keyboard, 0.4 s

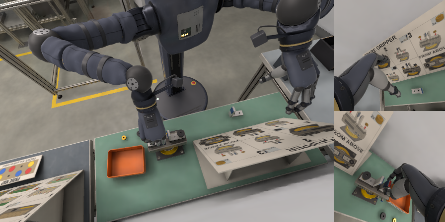R -64 514 154, -1 100 0, 23 1 -97, 12, tips 15 27 125, 16 66 126, 6 43 74, -10 40 66, -21 39 60. L 291 411 242, 0 100 0, -42 0 91, 96, tips 15 12 123, 21 -106 124, 4 -106 125, -13 -107 122, -28 -104 102. Camera 668, -8 90 44, 100 8 0

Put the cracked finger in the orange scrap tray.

R> f2 x12 thumb 1 11 -4 index 2 -12 -4 middle 0 0 -3 ring 0 0 -3 little -1 1 -2
